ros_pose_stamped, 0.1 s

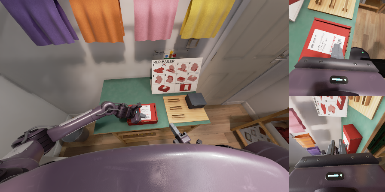R 286 -189 991, 93 34 -13, -14 0 -99, 13. L 389 -28 928, 11 -64 -76, -99 -16 0, 0. Base. Head -5 56. Camera 122 -6 1588, 56 -5 -83, -9 -100 0
right_pose: {position: {x: 0.2864, y: -0.1886, z: 0.9912}, orientation: {x: -0.605, y: 0.448, z: -0.366, w: 0.548}}
right_gripper: {position: 0.0132}
left_pose: {position: {x: 0.3891, y: -0.0281, z: 0.9285}, orientation: {x: 0.716, y: -0.607, z: 0.265, w: 0.222}}
left_gripper: {position: 0.0000}
base: {forward: 0.0000, left: 0.0000, turn_left: 0.000}
head: {pan: -0.085, tilt: 0.977}

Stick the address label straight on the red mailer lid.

right_pose: {position: {x: 0.2867, y: -0.1887, z: 0.9911}, orientation: {x: -0.605, y: 0.448, z: -0.365, w: 0.548}}
left_pose: {position: {x: 0.3881, y: -0.0279, z: 0.9236}, orientation: {x: 0.717, y: -0.608, z: 0.261, w: 0.221}}
left_gripper: {position: 0.0002}
